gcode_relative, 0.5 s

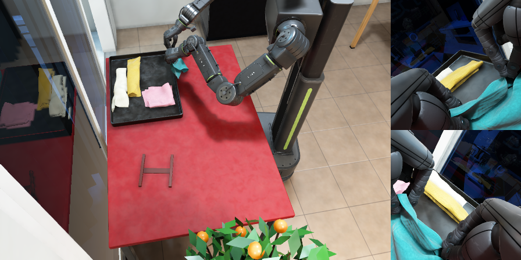R 573 -102 102, 9 22 -97, 92 34 17, 0, tips 14 31 105, 19 37 104, 6 39 106, -9 36 47, -19 35 43. L 559 -16 95, 16 -18 -97, -98 5 -17, 0, tips 12 -30 105, 17 -45 106, 2 -41 105, -8 -36 47, -18 -35 43. Base. Camera 398 1180 1161, 2 -59 -81, -100 -4 1

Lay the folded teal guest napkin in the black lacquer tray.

T1 G91 G1 X31.0 Y8.3 Z-3.3 A-0.5 B0.6 C1.1 S0.0
T2 G91 G1 X29.2 Y8.2 Z-3.4 A0.1 B0.8 C0.6 S0.0
